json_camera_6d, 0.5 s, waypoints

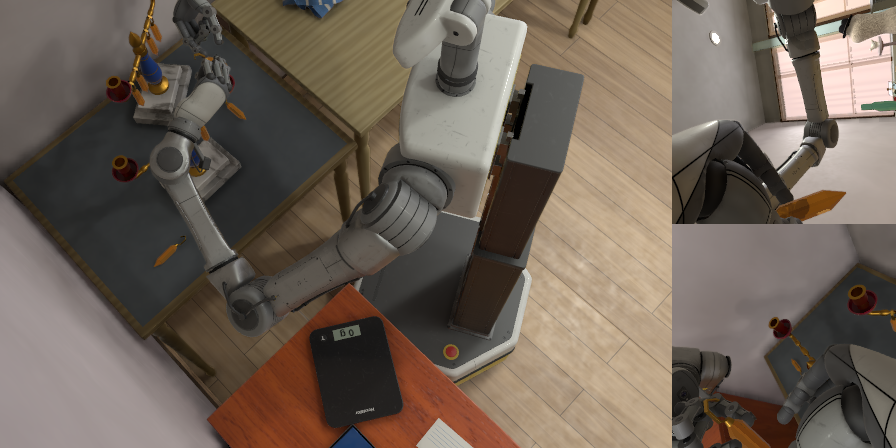R -265 -375 1521, 50 86 -2, -75 45 48, 16, tips 15 28 134, 17 73 136, 7 47 80, -11 44 71. L -255 -327 1493, -12 -81 58, -75 45 48, 5, tips 16 -36 134, 17 -66 136, 7 -48 68, -11 -46 61. Base. Camera 1702, -7 -38 -92
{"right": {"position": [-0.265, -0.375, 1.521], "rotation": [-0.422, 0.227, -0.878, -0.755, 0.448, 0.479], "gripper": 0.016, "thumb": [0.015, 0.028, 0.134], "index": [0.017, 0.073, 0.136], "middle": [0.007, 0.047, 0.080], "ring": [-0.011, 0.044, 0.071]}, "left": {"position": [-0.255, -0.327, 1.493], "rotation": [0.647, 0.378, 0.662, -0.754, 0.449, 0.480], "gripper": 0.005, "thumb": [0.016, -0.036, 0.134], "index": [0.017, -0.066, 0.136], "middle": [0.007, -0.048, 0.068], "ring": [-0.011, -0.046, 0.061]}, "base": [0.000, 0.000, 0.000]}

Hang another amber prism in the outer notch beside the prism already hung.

{"right": {"position": [-0.246, -0.340, 1.522], "rotation": [-0.368, 0.242, -0.898, -0.746, 0.499, 0.440], "gripper": 0.013, "thumb": [0.015, 0.031, 0.134], "index": [0.016, 0.070, 0.136], "middle": [0.007, 0.047, 0.080], "ring": [-0.011, 0.044, 0.071]}, "left": {"position": [-0.255, -0.327, 1.493], "rotation": [0.648, 0.377, 0.662, -0.753, 0.450, 0.481], "gripper": 0.000, "thumb": [0.016, -0.043, 0.132], "index": [0.018, -0.060, 0.134], "middle": [0.007, -0.049, 0.069], "ring": [-0.011, -0.046, 0.062]}, "base": [0.000, 0.000, 0.000]}
